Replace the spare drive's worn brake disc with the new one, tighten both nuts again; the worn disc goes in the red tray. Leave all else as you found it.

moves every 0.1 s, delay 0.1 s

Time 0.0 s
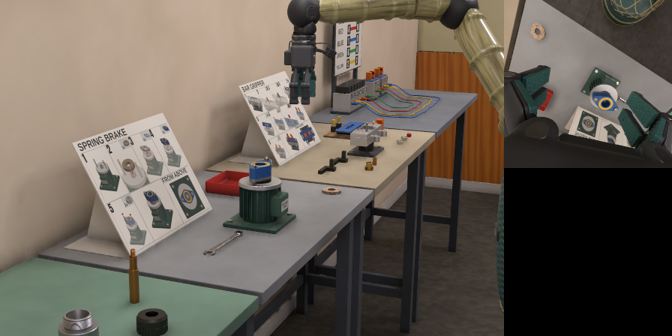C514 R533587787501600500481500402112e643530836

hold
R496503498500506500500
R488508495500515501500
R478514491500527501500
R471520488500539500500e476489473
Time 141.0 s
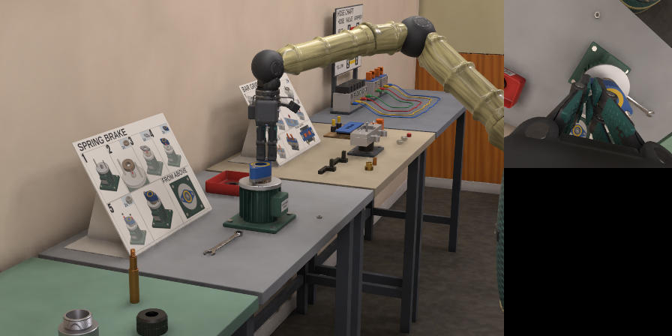C514 R509622778499600500468500405005e615547835

R501500500499555500500e504481485
R501500500499555500500
R501500500499556500500e504479482
R501500500499556499500e503480481
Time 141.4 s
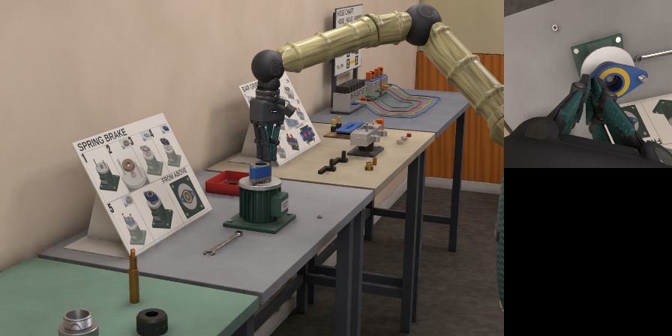C514 R509622778499600500405499470005e617538827

R500500500499551499500e503481481
R500500500500538500500
R500499500500524500516
R501499500500511500500e501497497
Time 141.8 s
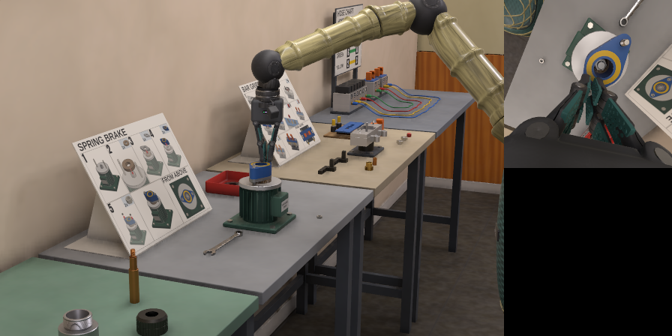C514 R509622778500600500402500518008e618531820

hold
R500500500
R499500499500495500500
R500500499500482500500
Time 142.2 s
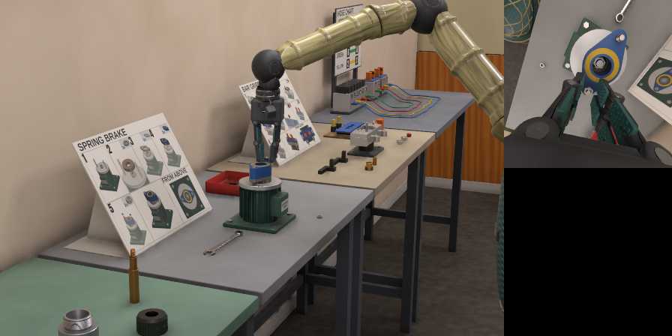C514 R509622778500600500401500513022e618532821

R500500500500468500500e497513514
R500500500501456500500e496519519
R500500500501448500500
R501500499500445500500e496523520
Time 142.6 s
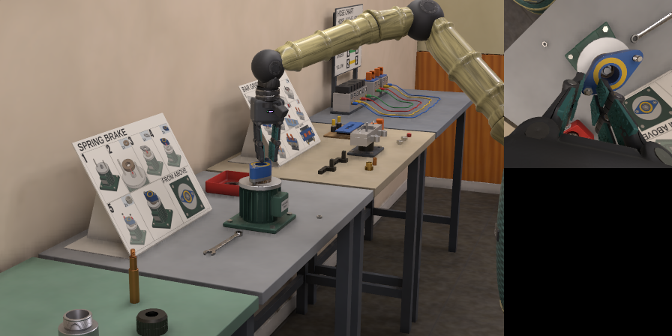C514 R509622778500600500410500456022e617539828

R500500499500444500500
R500501500500445500500e495521517
R500500499501447500500e495520515
R500500500501447500500
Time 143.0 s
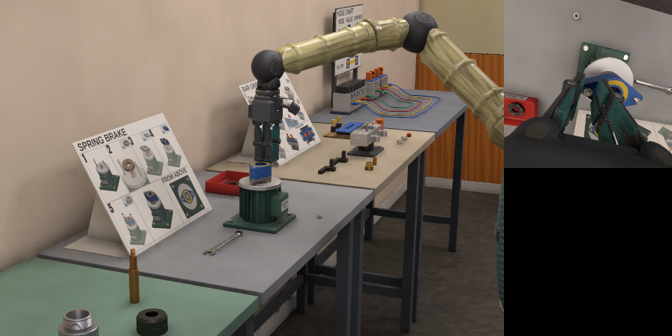C514 R509622778500600500472500404022e615548835

R500500500500447500500e495519512
R500500499500447500500
R500500500501447500500e495517509
R501500499501447500500
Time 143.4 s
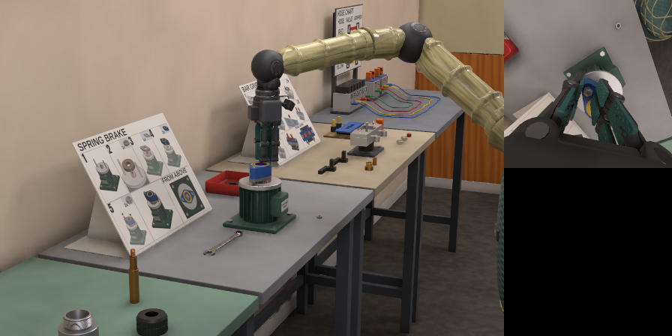C514 R509622778500600500550500413022e613555840

R500500499500447500500e496517509
R500500499500448500500
R500501500500448500500e496516507
R500500499501447500500
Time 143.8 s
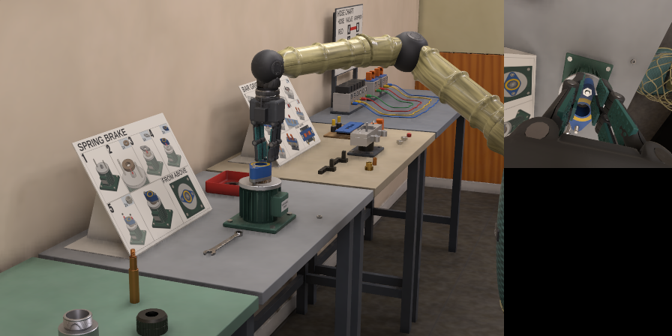C514 R509622778500600500599500485022e611562843

R500500499501447500500e496515506
R500499499500447500500
R500501500500448500500e497514506
R501500500500449500500
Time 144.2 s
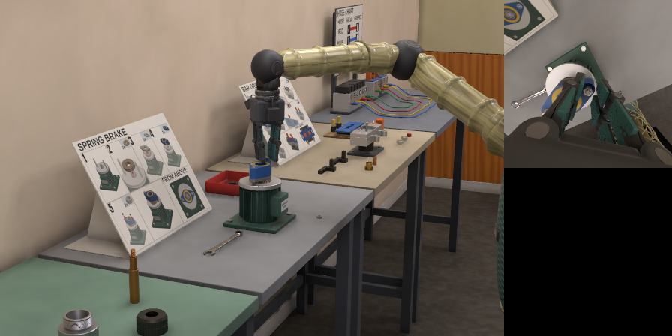C514 R509622778500600500580500561022e609568845

R501500499500449500500e496512504
R500499499500449500500
R500500500501450500500e496512503
R500500500501453500500
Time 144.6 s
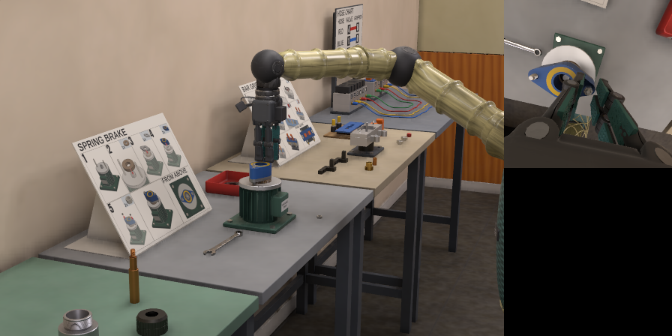C514 R509621778500600500524500597022e608573847

R500501499500458500500
R500499499500467500500e498508502
R500499499500476500500
R500500500500484500500
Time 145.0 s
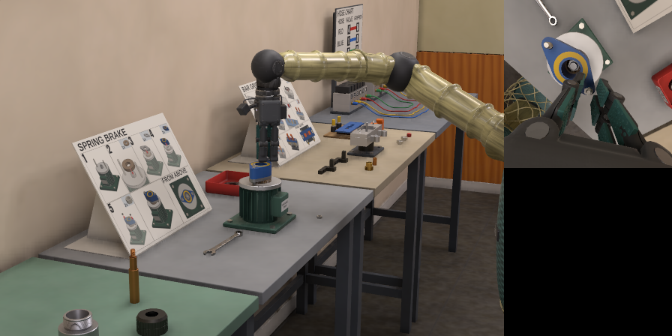C514 R509621778500600500473500596022e607576848

R500500499500491500500
hold
hold
R500499500500500500500
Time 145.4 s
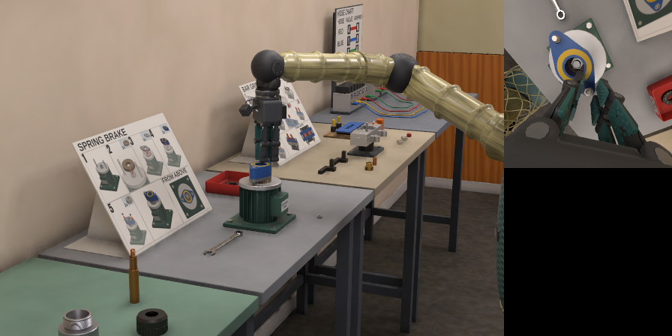C514 R509622778500600500465500594022e607577848

hold
hold
R500500499500500500478
hold
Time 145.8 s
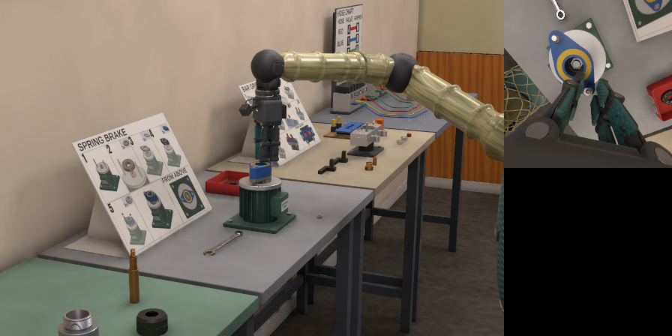C514 R509621778500600500465500594017e607577848

hold
hold
hold
hold
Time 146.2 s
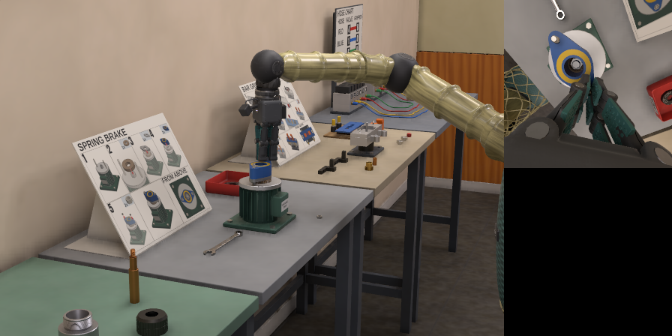C514 R509622778500600500465500594006e607577848

R501499499500505500500
R501499499500518500500
R501500499500531500500e501496499
R501500499500542500500
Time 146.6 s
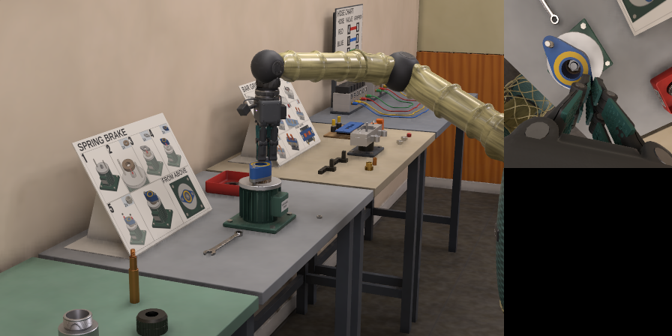C514 R509622778500600500490500599006e607575847

R501500499500548500500e503491498
R501500499500551500500
R501500499499553500500e504489497
R501500499499554500500
